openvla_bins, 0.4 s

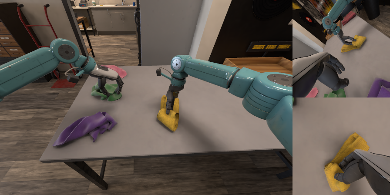R 103 67 539, -23 96 -14, 18 18 97, 8, tips 16 34 125, 21 57 125, 4 58 126. L -147 -22 504, 0 73 68, -89 31 -34, 26, tips 15 -26 124, 21 -67 125, 4 -67 125. Base. Head 0 43. Camera 1280, 0 -73 -68

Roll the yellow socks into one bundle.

128 125 127 128 128 128 51 129 124 128 128 132 128 128 132 128 128 128 128 128 128 128 69 128 128 128 128 128 128 128 128 128 128 128 128 128 128
